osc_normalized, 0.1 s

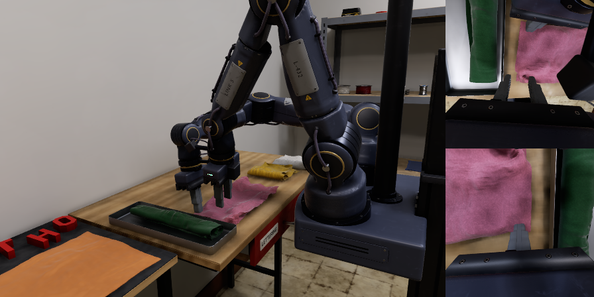R 447 186 815, -14 0 -99, -2 100 0, 0. L 338 214 878, 11 -21 -97, 2 -98 21, 33. Base. Camera -111 920 1219, 52 -82 -24, -85 -53 -3

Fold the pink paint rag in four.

[-0.008, 0.000, 0.045, -0.003, -0.026, 0.000, 0.95, 0.000, 0.000, 0.000, 0.000, 0.000, 0.000, 0.39, 0.000, 0.000, 0.000]
